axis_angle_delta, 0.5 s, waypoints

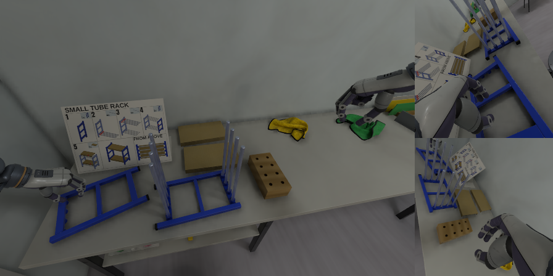R 519 -401 365, 0 0 -100, 65 76 0, 23, tips 15 28 124, 24 65 125, 6 66 125, -10 40 66, -22 39 59. L 437 467 102, 0 0 -100, -53 85 0, 34, tips 15 -22 124, 24 -72 126, 6 -72 125, -10 -40 66, -21 -39 60. Base. Camera 134 0 633, 75 0 -66, 0 -100 0

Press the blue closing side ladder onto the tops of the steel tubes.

right position: 0.0 0.0 -0.1; rotation: -0.60 0.80 -0.04 0.1; gripper: 2.3; thumb: 0.0 -0.1 0.0; middle: 0.0 0.0 0.0; ring: 0.0 0.0 0.0; little: 0.0 0.0 0.0
left position: 3.2 -4.6 -0.7; rotation: 0.01 0.12 -0.99 3.1; gripper: 3.4; thumb: 0.0 0.0 0.0; little: 0.0 0.0 0.0
base: 0.0 0.0 0.0
